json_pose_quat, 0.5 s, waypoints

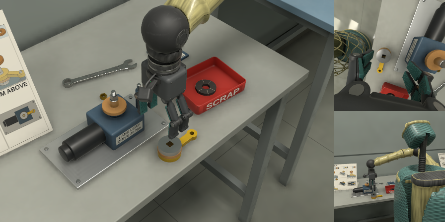R 532 273 111, 0 0 -100, 100 3 0, 85. Camera 38 731 818, 51 -48 -71, -67 -74 2
{"arm": {"position": [0.532, 0.273, 0.111], "rotation": [0.000, 0.697, 0.717, 0.001], "gripper": 0.085}}

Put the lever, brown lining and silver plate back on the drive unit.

{"arm": {"position": [0.514, 0.266, 0.074], "rotation": [0.000, 0.697, 0.717, -0.001]}}
